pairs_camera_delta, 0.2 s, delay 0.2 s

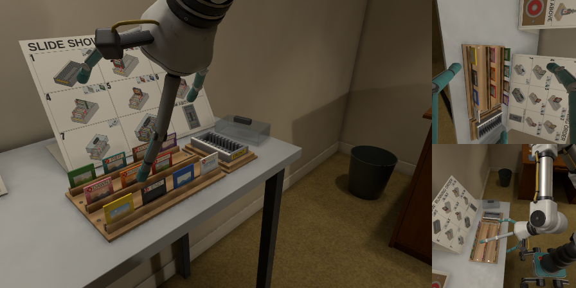R -110 -44 442, -44 43 79, -11 -90 43, 175, tips 0 -96 200, 83 48 200, -83 48 200. Base. Camera 350, 0 -89 -45

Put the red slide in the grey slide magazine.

position x=-34 y=+31 z=+15 rotation rx=+4.5 ry=-14.3 rz=-15.3 middle middle_x=+0 middle_y=+0 middle_z=+0
